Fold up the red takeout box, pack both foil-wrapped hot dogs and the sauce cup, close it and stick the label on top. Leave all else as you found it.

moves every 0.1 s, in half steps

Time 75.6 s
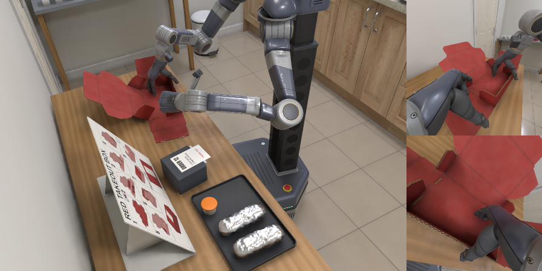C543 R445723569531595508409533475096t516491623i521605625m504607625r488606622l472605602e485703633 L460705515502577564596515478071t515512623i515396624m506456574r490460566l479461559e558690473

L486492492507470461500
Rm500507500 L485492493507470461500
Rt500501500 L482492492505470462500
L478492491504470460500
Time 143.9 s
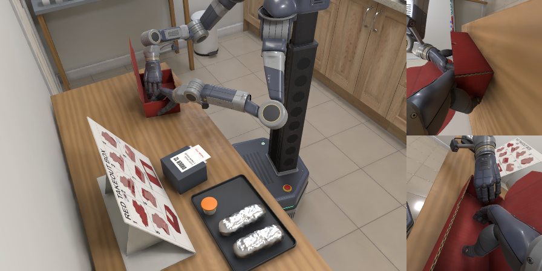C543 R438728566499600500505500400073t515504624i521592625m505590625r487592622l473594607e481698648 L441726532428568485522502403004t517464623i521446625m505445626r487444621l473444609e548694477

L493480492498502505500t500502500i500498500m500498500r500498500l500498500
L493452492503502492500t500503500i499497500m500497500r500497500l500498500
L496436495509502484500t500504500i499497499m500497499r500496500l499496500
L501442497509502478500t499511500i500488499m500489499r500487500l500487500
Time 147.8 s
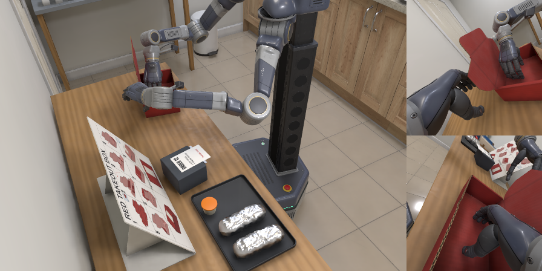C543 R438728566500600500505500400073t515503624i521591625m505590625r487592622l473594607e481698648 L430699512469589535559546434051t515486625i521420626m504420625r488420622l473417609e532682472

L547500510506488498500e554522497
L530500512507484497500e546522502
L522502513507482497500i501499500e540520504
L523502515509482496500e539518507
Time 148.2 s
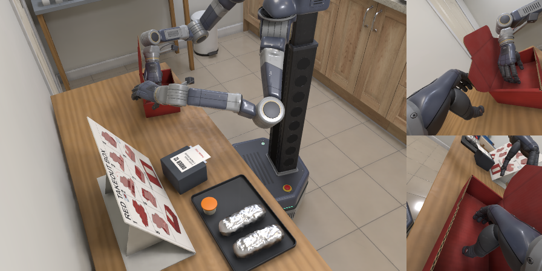C543 R438728566499600500505500400073t515503624i521591625m505590625r487592622l473594607e481698648 L437699514466587536568549445051t515486625i521420626m504420625r488420622l473417609e542687472

L522502517509482496500e537518507
L519502521507482497500e533516507
L519502523508482499500i501500499e533516509
L518500525508482499500e531516510
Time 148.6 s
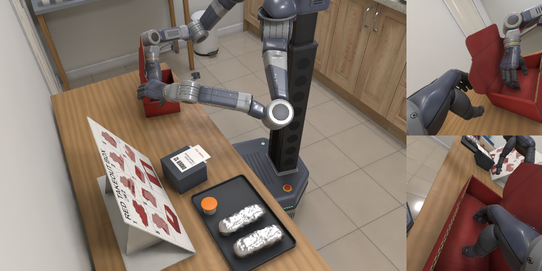C543 R438728566500600499505499400073t515502624i521591625m505589625r487592622l473594607e481698648 L441700518462585537576551459051t515486625i521420625m504420625r488420622l473417609e551690474

L516500526507482497500
L513500529509484496500
L513500529509484496500
L511500530507482497500i501499501
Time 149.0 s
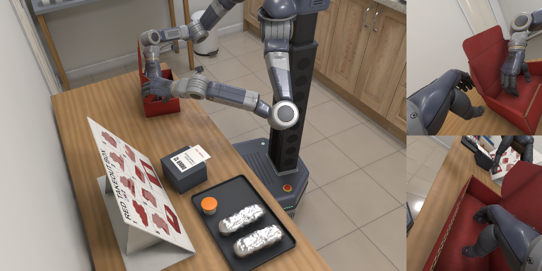C543 R438728566499600499505499400073t515502624i521591625m505589625r487592622l473594607e481698648 L444700523459584537582551474051t515486625i521420625m504420625r488420622l473417609e556694476

L508500531507482497500
L506500532509484496500
L503502531509484496500
L501502532507482497500i502498500
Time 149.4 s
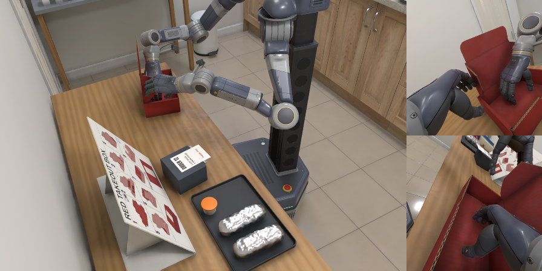C543 R438728566499600499505499400073t515502624i521591625m505589625r487592622l473594607e481698648 L445700528456582537585551489051t515486625i521420625m504420625r488420622l473417609e558700483

L499500530507482497500
L497500531507482497500
L494502530507482497500
L492502529509482496500
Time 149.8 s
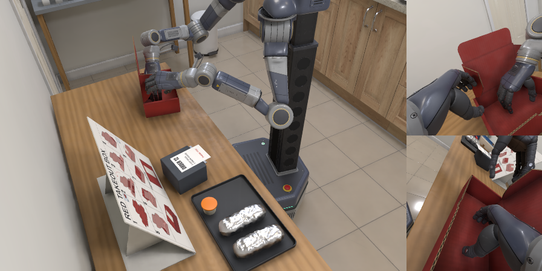C543 R438728566499600499505499400073t515502624i521591625m505589625r487592622l473594607e481698648 L444699534452580535587550505052t515486625i522420625m504420625r488420622l473417609e557708495

L491502527509482496500
L488504526507482497500
L486504525507482497500
L485504523509480495500
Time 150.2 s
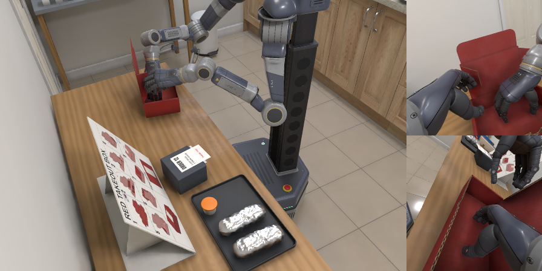C543 R438728566499600500505500400073t515503624i521591625m505590625r487592622l473594607e481698648 L441699539448579534586547521052t515486625i522420625m504420625r488420622l473417609e554714506

L478504526511476494500i500499501
L470504528513470495500
L466504524513468495500
L468502516511472496500i500499500
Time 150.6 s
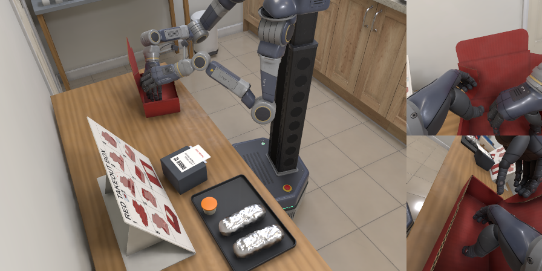C543 R438728566499600500505500400073t515503624i521591625m505590625r487592622l473594607e481698648 L435699544444577530580541544051t515486625i522420626m504420625r488420622l473417609e545714511

L475500507507484497500
L484500502i499499499
L491502499
L501502497498502501500m500499500
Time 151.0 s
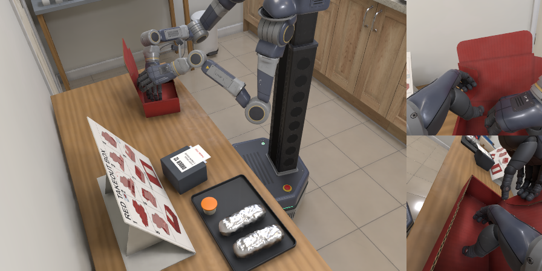C543 R438728566499600500505500400073t515503624i521591625m505590625r487592622l473594607e481698648 L432699544443577529578539548051t515486625i521420625m504421625r488420622l473417609e540713509

L525504493492514501500
L546504485488528502500i500498500e567512513
L551498472485534506500e573510513
L546494459485534506500e561502503
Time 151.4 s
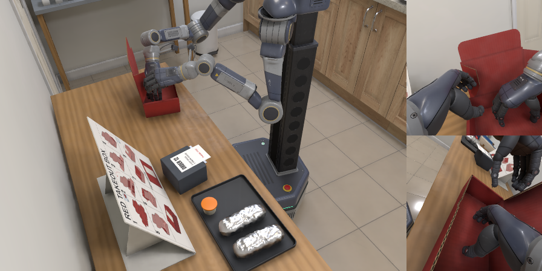C543 R438728566499600500505500400073t515503624i521591625m505590625r487592622l473594607e481698648 L442699539447578532585545528052t515486625i521419625m504420625r488420622l473417609e552715512

L537494452484534504500
L531494446482534504500
L524492440484536504500i500501500
L519492437484534502500
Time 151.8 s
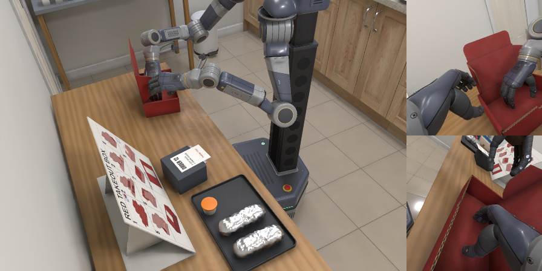C543 R438728566499600500505500400073t515503624i521591625m505590625r487592622l473594607e481698648 L449698527453581535587550499052t515486625i521419625m504420625r488420622l473417609e560710499

L523492442483532500500
L528492451481532496500
L532490460480530493500
L535492468479530491500
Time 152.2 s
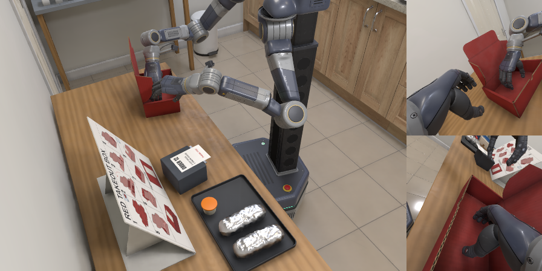C543 R438728566499600500505500400073t515503624i521591625m505590625r487592622l473594607e481698648 L456696516464588532585545472052t515486625i521420625m504420625r488419622l473417609e564698482

L538494471479528491500
L538494471477528490500
L536496471477528490500
L536496471479528489500
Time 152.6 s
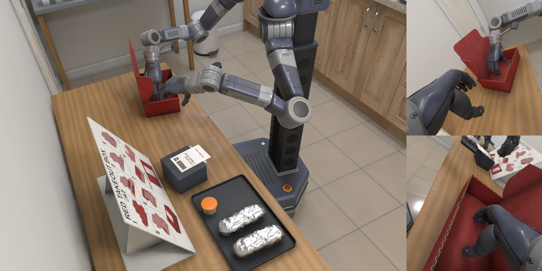C543 R438728566499600499505500400073t515503624i521591625m505590625r487592622l473594607e481698648 L465695509477595523579532448052t515486625i521420625m504420625r488419622l473417609e564689473

L536494471479528489500
L533494475479526491500e499456470
L518496487487516494500
hold
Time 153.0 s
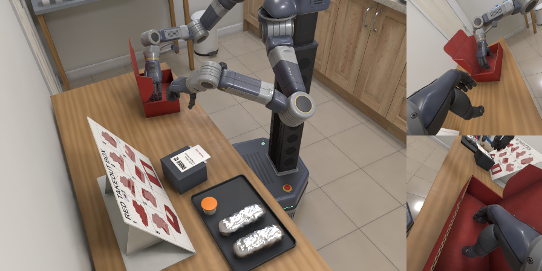C543 R438728566499600499505500400073t515503624i521591625m505590625r487592622l473594607e481698648 L471694504485598514571521433052t515486625i521420625m504420625r488420622l473417609e564681468

L499500503
hold
R502516506
R512484508
R523444510
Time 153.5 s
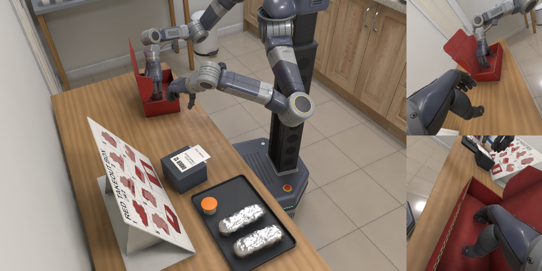C543 R439725566500600500505500400074t515502624i521591625m504592626r487592622l473594607e481698648 L470695504485598515572521433052t515486625i521420625m504420625r488420622l473417609e564681467

R525412510t500499500i500501500m500501500
R520406514t500504500i500496500m500496500r500496500l500496501
R513414529t500511500i500489500m500489500r500488500l500489502
R508428548i500494500m500497499r500494500l500495501e485474527 L498502507498502501500t500504500i500496500m500496500r500496500l500496500
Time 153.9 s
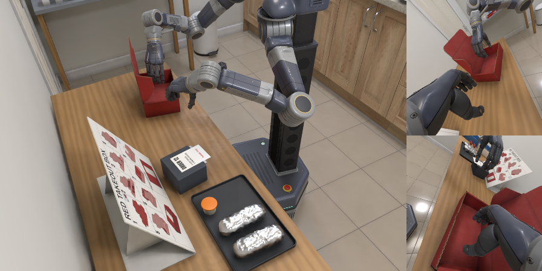C543 R443706571500600500505500400062t515508625i521585625m504585626r487585622l473586609e477694650 L471694504485598514571521433052t515486625i521420625m504419625r488419622l473417609e564681467

R503450570t500501500i500498500m500498500r500498500l500496500 L484506538495506498500t500512500i500488500m500488500r500488500l500491499
R499472588t500503500i500497500m500496500r500497500l500497500 L471508571493510494500t500512500
R499480594t501515499i500490500m500493500 L466508586491514493500r500492500
R499482594t500502500i500497500m500497500r500497500 L467508587491514493500l500497499e413472490
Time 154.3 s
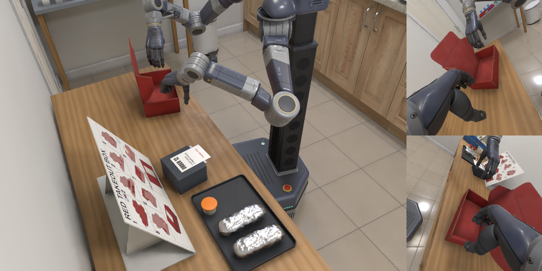C543 R442699590500600500505500400047t515518624i521578626m504581625r487582622l473583609e480693659 L464696519491599510566513426075t515498625i521408625m504408625r488408622l473408608e553678465

R499482594t500508499i500495499m500496499r500499500 L466508586492514495500e409472498
R497484589498500501500t499494500i500503500m499500500r500499500e523490549 L467508583492514495500e407476508
R484490564489508500500t500496500e525490548 L468508585492512495500e404476517
R468496540479516501500e528506528 L466508586492512495500e403476526
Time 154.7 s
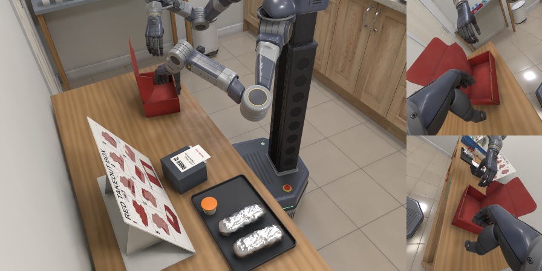C543 R439696606499600494501494400051t515515624i521580625m504580625r487581622l473583609e486692670 L457698537497600504559505419076t515499624i521408625m504408625r488407622l472406608e532672466

R460500530474520504500 L465512584493512494500e405480536
R459502528474520504500 L464516580494512496500e413484541
R461502526474520504500 L462524574495508498500e425492545
R462500525474520504500 L462536570e439504549
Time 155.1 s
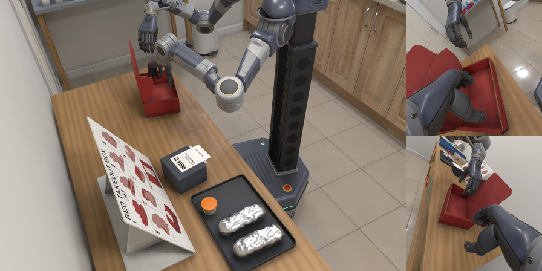C543 R430696611494596474486473405052t515513624i521580626m504580625r487581622l473583609e492696671 L448703554501600499553499415076t515499624i521408625m504408625r488407622l472406608e512668475

R462500523474520505500 L467552555e462518542
R457502523474520505500e516522481 L476568539e480530533
R444506515476518505500 L488582519e500538522
R430508501482514503500 L497582503
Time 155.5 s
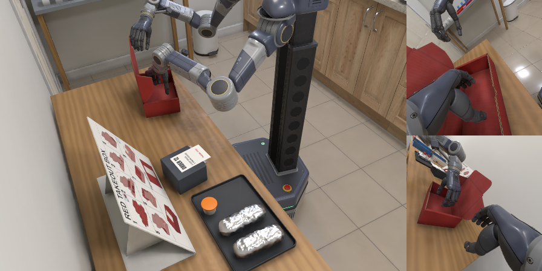C543 R418697615487589457474455414052t515513624i521580626m504580625r487581622l473583609e495700667 L443719562501600499553499415076t515499624i521408625m504408625r488407622l472406608e507673483

R422512485490508502500 L501550497
R426512468 L503516497
R465508441
R508502424
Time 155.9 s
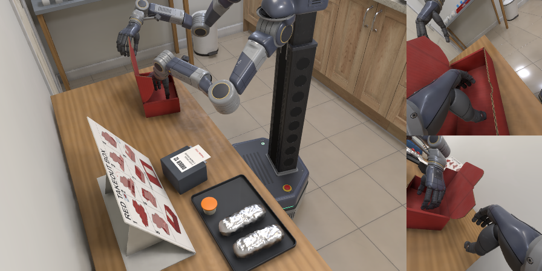C543 R406700605486588455472453416052t515513624i521581626m503580625r487581622l473583609e487696664 L443723562501600500553499415076t515499624i521408625m504408625r488407622l472406608e509677483

R520498445
hold
R503498497
R502500499
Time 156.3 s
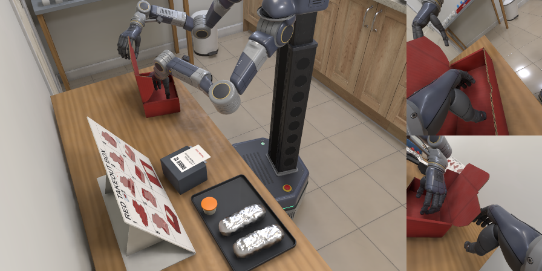C543 R408700600486588455472453416052t515513624i521581626m503580625r487581622l473583609e487698661 L443723561501600500553499415076t515499624i521408625m504408625r488407622l472406608e509677483

hold
hold
L504498499
R506496500 L506498498
hold
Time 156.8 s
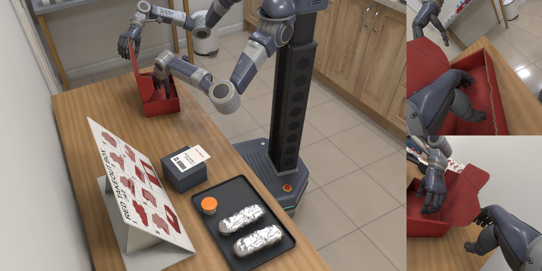C543 R408699600486588455473453416052t515513624i521581626m503580625r487581622l473583609e488698661 L443723561500600500553499415076t515499624i521408625m504408625r488407622l472406608e509677483

hold
hold
L488516502500502500500
L478530504
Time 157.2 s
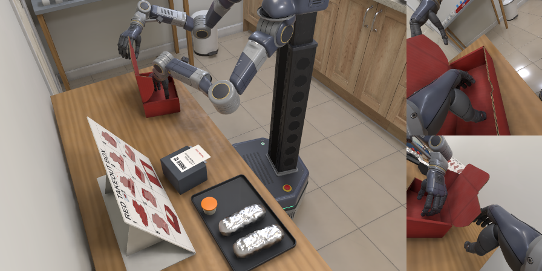C543 R408699600486588455473453416052t515513624i521581626m503580625r487581622l473583609e488698661 L441726562501600500552499415076t515499624i521408625m504408625r488407622l472406608e508678484

L482530504501500502500
L494524502501500502500
L502516499
L503516497m499497501
